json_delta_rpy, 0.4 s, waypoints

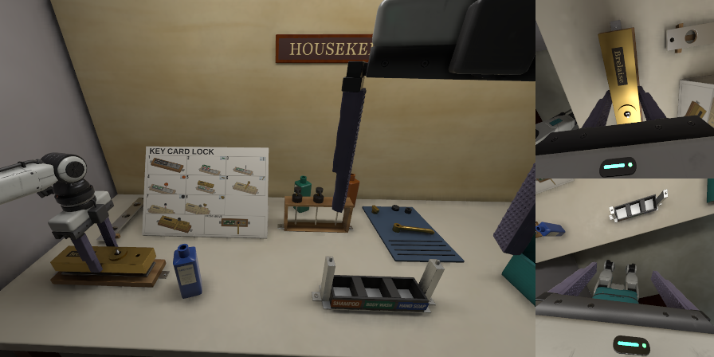R 373 -11 392, 0 0 -100, 0 -100 0, 128. L 366 618 63, 1 -1 -100, 92 40 0, 58. Base. Camera 153 40 520, 80 38 -45, 43 -90 0

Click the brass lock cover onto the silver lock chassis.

{"right": {"position": {"x": -0.3, "y": 0.0, "z": 0.0}}, "left": {"position": {"x": 0.0, "y": -0.1, "z": -23.9}, "grip": 0.38}, "base": {"forward": 0.2, "left": -0.1, "turn_left": 0.0}}
